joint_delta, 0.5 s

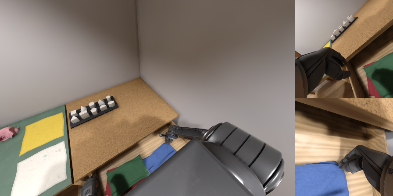R joints -11 49 -35 91 27 -52 75, 271 -332 685, -36 30 -88, 68 -57 -47, 0, tips 12 35 105, 18 40 105, 3 40 106, -11 38 103, -23 40 92. L joints -28 38 -38 128 -35 -57 66, 281 153 831, 17 0 -99, -99 0 -17, 22, tips 12 -22 105, 18 -56 105, 3 -57 105, -11 -57 102, -23 -59 92. Torso joints 826. Base. Camera 118 -45 1497, 58 -38 -72, -55 -84 0

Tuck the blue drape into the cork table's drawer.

R485519510544500478517500t507539476i496480488m502487493r500501500l499500500 L500500500500500500500501t500500500i500500500m500500500r500501500l500500500 B500500500
